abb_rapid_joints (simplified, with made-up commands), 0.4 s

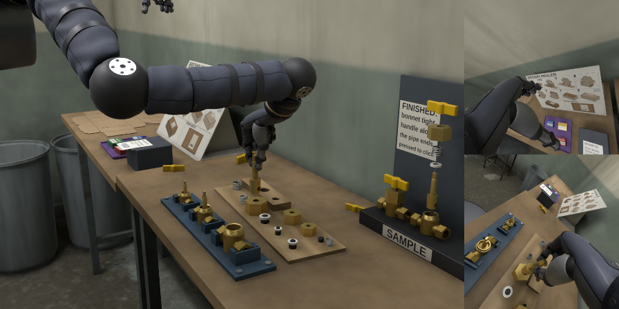R joints -35 48 48 84 97 -92 -93, 254 -564 124, 4 5 -100, 52 85 6, 0, tips 15 36 124, 16 58 125, 7 44 64, -10 41 57, -22 41 51. L joints 93 0 -73 79 54 -98 71, 580 -94 428, 0 0 -100, -100 0 0, 96, tips 15 12 123, 21 -106 124, 4 -106 125, -13 -107 122, -28 -104 102. Torso joints 852. Base. Camera -624 -1000 448, 83 47 -30, 48 -88 -3
T_ROB_R: MoveAbsJ [-34.9,47.7,47.6,84.0,96.9,-92.2,-92.8], v10, fine, tool0;
T_ROB_R: g_MoveTo 0.0;
T_ROB_R: Set_thumb [15.1,36.2,124.1];
T_ROB_R: Set_index [16.2,58.0,125.1];
T_ROB_R: Set_middle [6.7,44.1,64.0];
T_ROB_R: Set_ring [-9.7,41.0,56.8];
T_ROB_R: Set_little [-21.5,40.9,51.5];
T_ROB_L: MoveAbsJ [93.5,0.3,-72.7,78.6,53.6,-97.5,70.6], v10, fine, tool0;
T_ROB_L: g_MoveTo 96.0;
T_ROB_L: Set_thumb [15.1,12.0,123.1];
T_ROB_L: Set_index [21.1,-105.7,124.2];
T_ROB_L: Set_middle [4.0,-106.2,125.3];
T_ROB_L: Set_ring [-12.5,-106.9,121.6];
T_ROB_L: Set_little [-28.1,-104.4,102.2];
Set_torso [852.5];
Set_base [0.0,0.0,0.0];

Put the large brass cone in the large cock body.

T_ROB_R: MoveAbsJ [-46.7,38.3,62.2,87.0,97.7,-92.9,-93.1], v300, fine, tool0;
T_ROB_R: Set_thumb [16.8,48.2,120.0];
T_ROB_R: Set_index [18.0,47.2,120.9];
T_ROB_R: Set_middle [6.7,44.8,63.5];
T_ROB_R: Set_ring [-10.2,43.4,55.6];
T_ROB_R: Set_little [-21.6,42.0,51.3];
T_ROB_L: MoveAbsJ [93.4,0.4,-72.8,78.7,53.5,-97.5,70.7], v10, fine, tool0;
Set_torso [853.5];
